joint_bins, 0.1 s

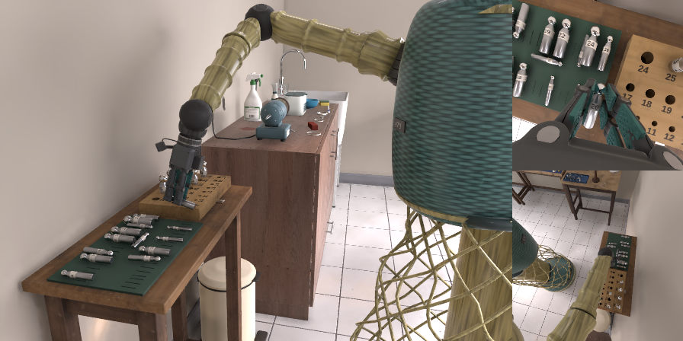R joints 111 38 49 111 79 52 94, 752 -157 85, 28 3 -96, -31 -94 -12, 19. Torso joints 694. Camera 631 941 510, -9 -95 -31, -100 9 0

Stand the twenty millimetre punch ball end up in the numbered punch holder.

131 130 125 136 106 132 144 0 128
